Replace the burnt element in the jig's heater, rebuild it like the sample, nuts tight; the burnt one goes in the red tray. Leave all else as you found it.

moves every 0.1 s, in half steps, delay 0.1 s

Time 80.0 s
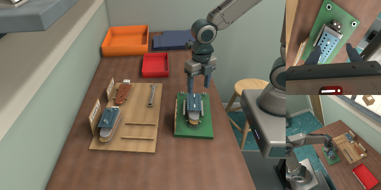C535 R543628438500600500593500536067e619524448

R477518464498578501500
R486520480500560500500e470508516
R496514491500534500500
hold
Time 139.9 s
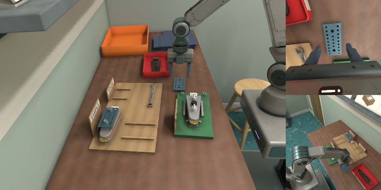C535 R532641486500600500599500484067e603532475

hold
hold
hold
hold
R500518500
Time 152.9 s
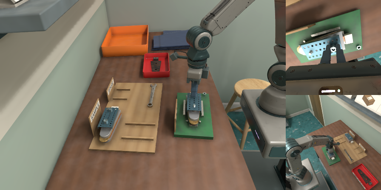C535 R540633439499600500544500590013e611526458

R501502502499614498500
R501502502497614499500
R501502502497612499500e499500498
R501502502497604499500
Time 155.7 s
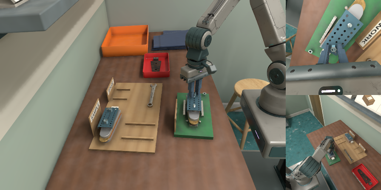C535 R540633439500600500418500442021e601540493

R502502499501386502500
R502502499501388502500
R502500499500392500500
R499500498500410500500
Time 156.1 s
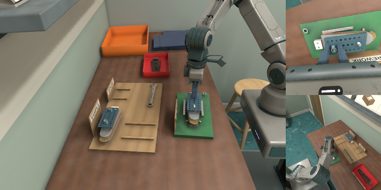C535 R541634440500600500488500401021e594552506

R498500501500434500500
R500500500500464500500
hold
R502500499500498500500
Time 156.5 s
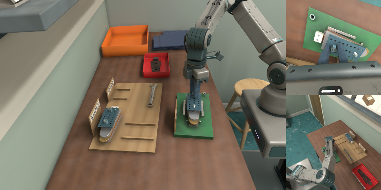C535 R540634440500600500529500404021e590560511

R502500499500500500486
R500500500
hold
hold
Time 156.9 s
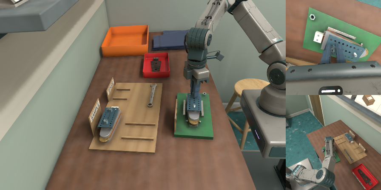C535 R541634439500600500529500404013e590560511

hold
hold
R500500500500546500500
R500500500500592500500e525452469
R500500500500612500500
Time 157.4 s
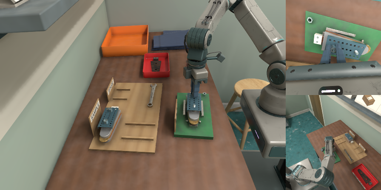C535 R541634439500600500507500400013e591558510

R498500501499614498500
R498500501499614498500
R499500503500614500500
R499500503500614500500
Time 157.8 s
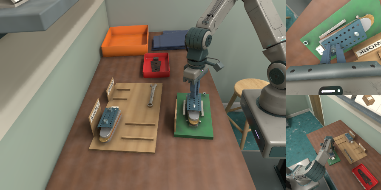C535 R540634439500600500431500428013e598546500

R499500503500614500500
R501500502500614500500
R502500504502614499500
R502500504501614497500
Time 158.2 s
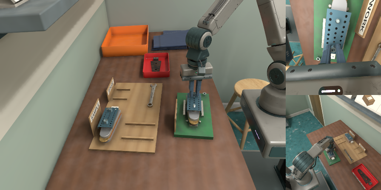C535 R540634439500600500400500503013e604534485

R502500504499614498500e520474432
R502500504499614498500
R503500503501614497500
R503500503501614497500
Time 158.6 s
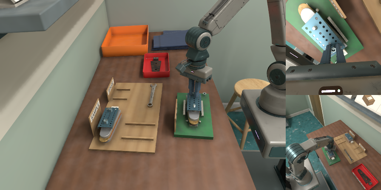C535 R540634439500600499436500577013e609528470

R503500503499614498500e508492464
R503500503499612498500
R503500503499612498500
R504500500499614498500
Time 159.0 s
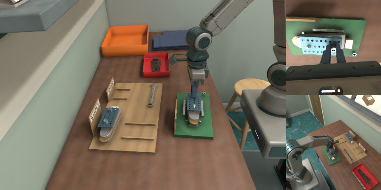C535 R540634439499600500513500599013e611526460

R504500500499614498500
R504500500497614499500
R504500500497614499500
R502500499497614499500
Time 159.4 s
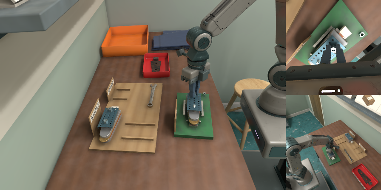C535 R540634440499600501583500556013e611525456

R502500499497610499500e497500499
R502500499497590499500
R502500499497566499510
R502500499498536501508
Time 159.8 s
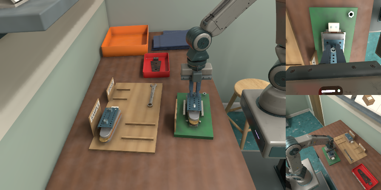C535 R540634440500600501599500487016e611525455

R500500500498506501500
R500500500500456500500
R500500500500410500500
R499500498500390500500
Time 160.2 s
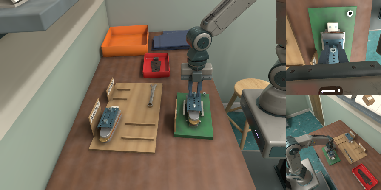C535 R541634439500600500600500510021e611525454

R500500500500386500500
R500500500500386500500e497502517
R500500500500386500500
R498500501501386502500
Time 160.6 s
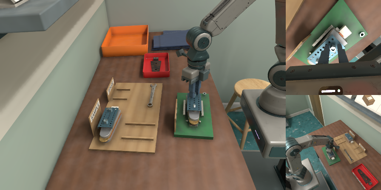C535 R541634439500600500568500574021e611525456

R500500500501386502500
R502500499502388499500e496504526
R500500500502388499500
R499500503500386500500
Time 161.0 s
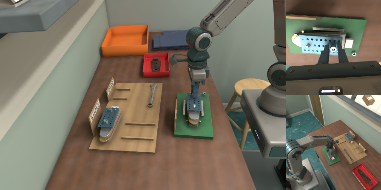C535 R540634439500600500491500600021e610526460

R500500500500386500500e493510543
R500500500500386500500
R500500500500388500500e486518561
R502500499501388502500
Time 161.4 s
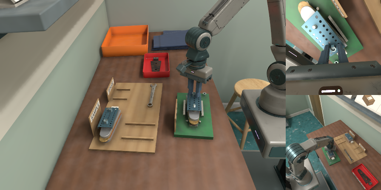C535 R540634439500600500420500559021e609528469

R500500500501386502500
R500500500500386500500
R500500500500388500500e470544579
R500500500500388500500
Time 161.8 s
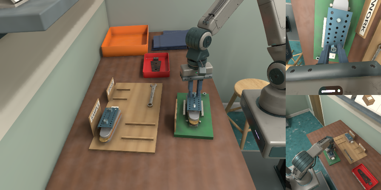C535 R540634439500600500405500470021e603537488

R500500500500388500500
R500502500501388502500
R500502500501388502500
R500500500500386500500
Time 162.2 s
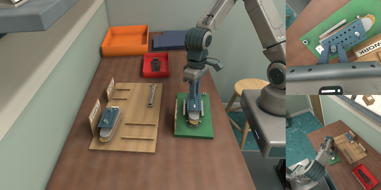C535 R540634439500600500449500414021e598545499

R500500500500390500500
R502500499500410500500
R502500499500434500500
R500500500500464500500
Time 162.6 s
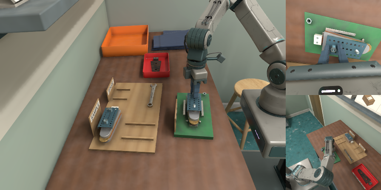C535 R541634439500600500524500403021e590559510

hold
hold
R500500500500500500486
hold
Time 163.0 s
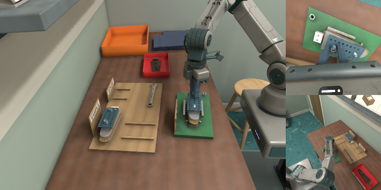C535 R540634439500600500529500404021e590560511

hold
hold
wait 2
R500500500500548500500e511478486
R500500500500594500500
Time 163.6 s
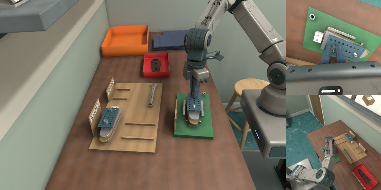C535 R540634439500600500526500403013e590560511

R500500500500612500500
R500500500500612500500
R501500502499614498500
R501500502499614498500
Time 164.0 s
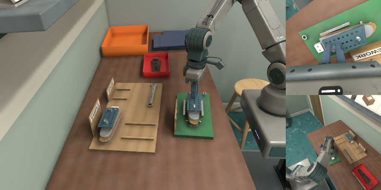C535 R540634439500600500447500415013e596548502

R501500502502614499500
R501500502502614499500
R501500502499612498500
R501500502499612498500
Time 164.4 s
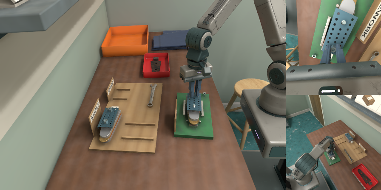C535 R540634439500600500401500483013e603536488

R502500504501614497500
R502500504502614499500e519474430
R502500504502612499500
R503500503499612498500
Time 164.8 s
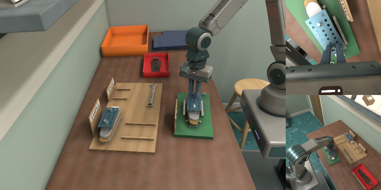C535 R540634439499600500421500562013e608529472

R503500503499614498500
R503500503499614498500
R503500501499614498500
R503500501499612498500e501498482
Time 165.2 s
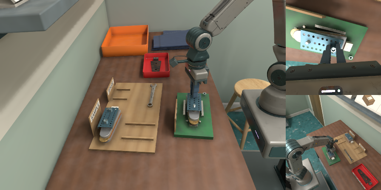C535 R540634439499600500493500600013e610526461

R503500501499612498500
R503500501499614498500
R503500501497614499500
R503500501497612499500
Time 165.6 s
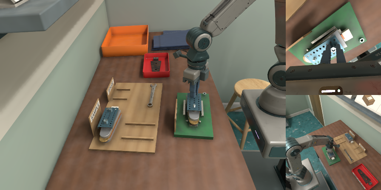C535 R540634439499600501570500572013e611526457

R502500499497612499500
R502500499497610499500
R502500499497592499500
R502500499498566501510
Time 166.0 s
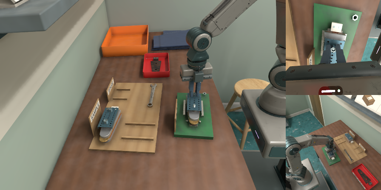C535 R540634440500600501600500500013e611525454

R502500499498536501508
hold
hold
R500500500500492500500
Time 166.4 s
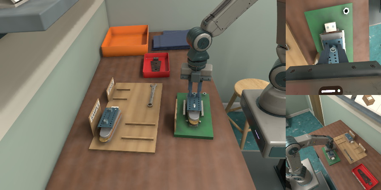C535 R541634439500600500597500477021e612525453

R500500500500454500500e497502512
R500500500500412500500
R499500503500390500500
R499500498502386499500
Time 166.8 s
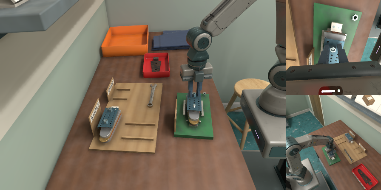C535 R541634440500600500595500530021e611525455

R500500500502386499500
R500500500500386500500
R500500500500386500500e497502519
R500500500500386500500
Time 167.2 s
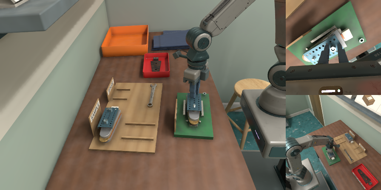C535 R541634439500600500551500586021e611526457

R500500500500388500500
R500500500501388502500e496504526
R500500500501386502500
R501500502500386500500
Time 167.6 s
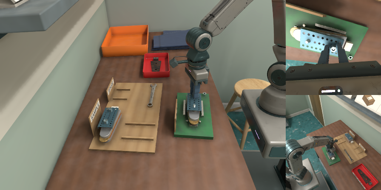C535 R540634439500600500470500595021e610526462

R500500500500386500500e487514550
R500500500500386500500
R500500500500388500500e482524567
R500500500501388502500
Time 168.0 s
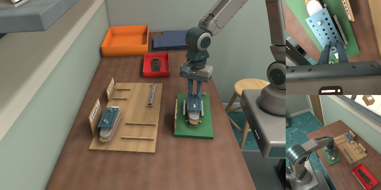C535 R541634440500600500409500541021e608529472

R500500500501388502500
R500500500500388500500
R500500500502386499500e467550578
R500500500500386500500
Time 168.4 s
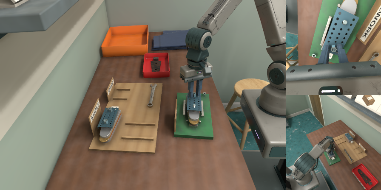C535 R540634439500600500408500460021e603536487

R500500500500388500500
R500502500501388502500
R500502500501388502500
R502500499500390500500
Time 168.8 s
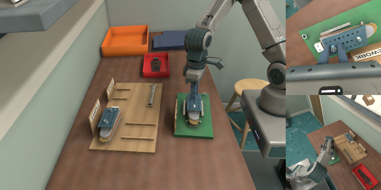C535 R540634440500600500478500402021e595551505

R502500499500410500500
R500500500500434500500
R500500500500464500500
hold
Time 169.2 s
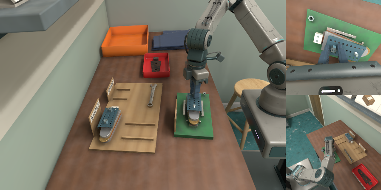C535 R540634440500600500527500404021e591558510

hold
R502500499500500500486
hold
hold
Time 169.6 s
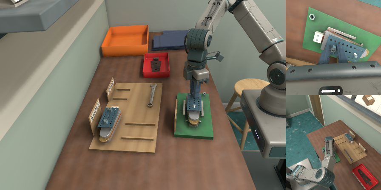C535 R540634439500600500529500404013e590559511

R500500500
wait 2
R500500500500546500500
R500500500500594500500
R500500500500614500500
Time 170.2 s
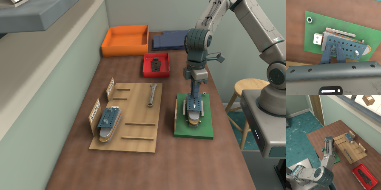C535 R540634439500600500507500400013e591557509

R500500500499614498500
R501500502499612498500
R501500502500612500500e531446442
R501500502500614500500
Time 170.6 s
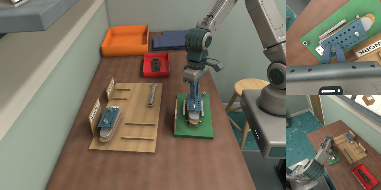C535 R540634439500600500431500428013e599544498

R501500502499614498500
R501500502501614497500
R501500502501614497500
R502500504502612499500
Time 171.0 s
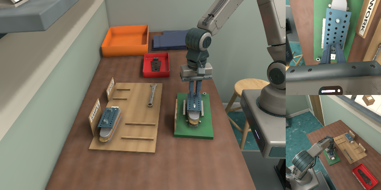C535 R540634439500600499401500514013e605532479

R502500504502612499500
R502500504501614497500e516480438
R503500503499614498500
R503500503499612498500
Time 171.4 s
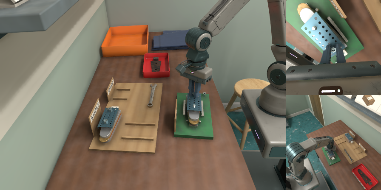C535 R540634439499600499444500583013e609527465

R503500503499612498500
R503500503499614498500e505496476
R503500501499614498500
R503500501499614498500
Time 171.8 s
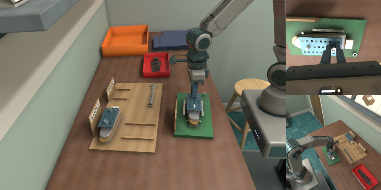C535 R540634439499600500514500599013e610526460

R503500501499612498500
R503500501497612499500
R503500501497614499500
R502500499497614499500
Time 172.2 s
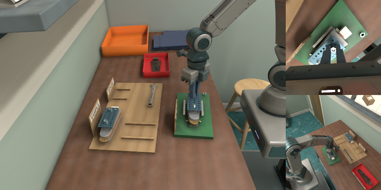C535 R540634440499600501588500547013e611525455

R502500499497610499500
R502500499497590499500
R502500499497566499510
R502500499498536501508
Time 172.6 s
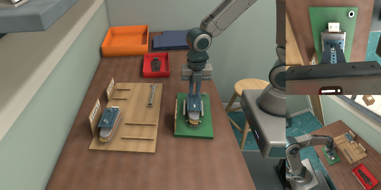C535 R540635440500600500599500487013e611525454

R500500500500512500500
hold
R500500500500492500500e498500510
R500500500500454500500e500500511
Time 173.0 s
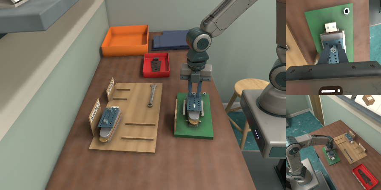C535 R540635440500600500597500477021e611525453

R500500500500412500500
R499500498500390500500
R500500500500386500500
R501500502500386500500
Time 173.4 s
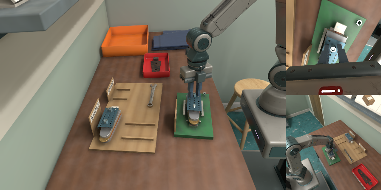C535 R540634439500600500592500540021e611525455

R500500500500386500500e497502517
R500500500500386500500
R500500500500386500500
R500500500500386500500e496504521
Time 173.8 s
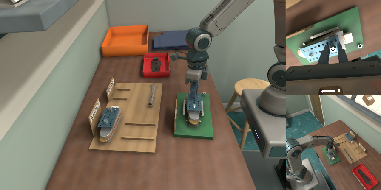C535 R540635440500600500532500595021e610526458

R500498500501388502500
R500500500501388502500e495506533
R502500499502386499500
R501500502502386499500
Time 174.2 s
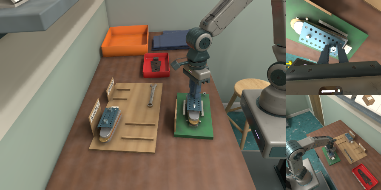C535 R541635439500600500451500587021e610527463

R500500500500386500500e488516556
R499500498500388500500
R498500501500388500500
R500500500501388502500e477534576
